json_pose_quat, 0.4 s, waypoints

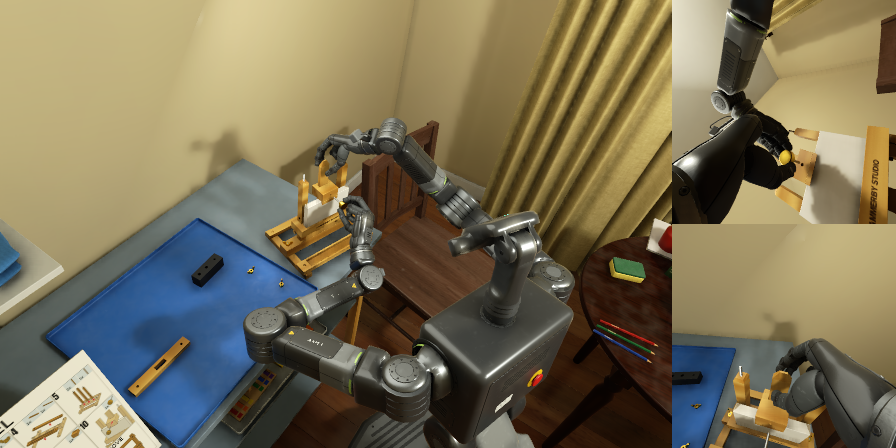R 654 2 299, 14 47 -87, 99 -2 15, 26, tips 15 26 124, 24 67 126, 6 67 125, -10 41 66, -21 39 60. L 558 -4 220, 100 7 -1, -6 70 -71, 16, tips 16 -32 124, 24 -63 125, 6 -64 125, -10 -43 56, -22 -41 51. Base. Camera -172 621 1137, 54 -44 -72, -58 -81 7
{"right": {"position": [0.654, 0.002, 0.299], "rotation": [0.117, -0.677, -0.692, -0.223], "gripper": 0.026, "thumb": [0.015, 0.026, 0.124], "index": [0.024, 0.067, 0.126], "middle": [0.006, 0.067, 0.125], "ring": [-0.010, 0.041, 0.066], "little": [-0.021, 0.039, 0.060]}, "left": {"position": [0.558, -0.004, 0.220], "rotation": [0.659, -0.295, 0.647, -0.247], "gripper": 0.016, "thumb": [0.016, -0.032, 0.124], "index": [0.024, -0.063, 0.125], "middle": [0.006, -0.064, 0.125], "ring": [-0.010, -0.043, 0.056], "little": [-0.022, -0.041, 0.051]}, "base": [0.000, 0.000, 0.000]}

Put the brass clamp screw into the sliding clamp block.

{"right": {"gripper": 0.018, "thumb": [0.015, 0.032, 0.124], "index": [0.024, 0.060, 0.126], "middle": [0.006, 0.062, 0.125]}, "left": {"position": [0.558, -0.004, 0.221], "gripper": 0.001, "thumb": [0.017, -0.051, 0.117], "index": [0.022, -0.054, 0.122], "middle": [0.005, -0.053, 0.120], "little": [-0.021, -0.041, 0.051]}}
